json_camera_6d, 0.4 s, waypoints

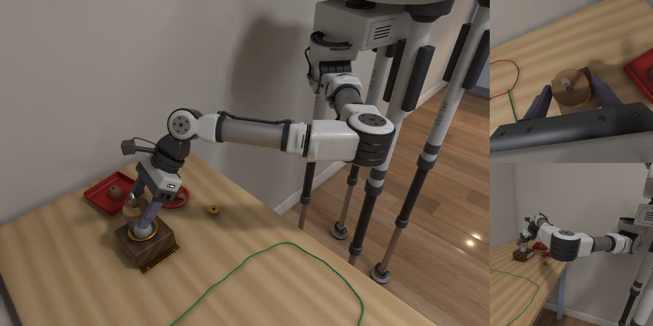R -235 106 720, -52 83 20, -56 -51 66, 70. Base. Camera 1502, -2 -78 -62
{"arm": {"position": [-0.235, 0.106, 0.720], "rotation": [-0.645, -0.231, -0.728, -0.559, -0.508, 0.656], "gripper": 0.070}, "base": [0.000, 0.000, 0.000]}

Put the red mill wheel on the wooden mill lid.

{"arm": {"position": [-0.230, 0.097, 0.717], "rotation": [-0.647, -0.229, -0.727, -0.558, -0.507, 0.656], "gripper": 0.076}, "base": [0.000, 0.000, 0.000]}
